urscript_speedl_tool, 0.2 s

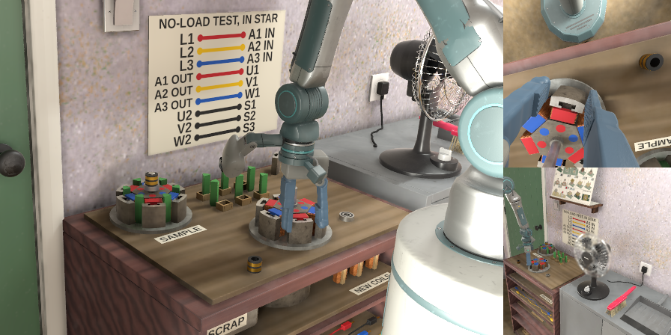R 109 538 1187, -1 100 0, -98 -1 -21, 54. Camera 604, 2 34 94, 100 -6 0

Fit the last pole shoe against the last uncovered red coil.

speedl(in_tool([-0.051, -0.007, -0.133, 0.00, -0.02, -0.15]), a=5)
rq_move(101)
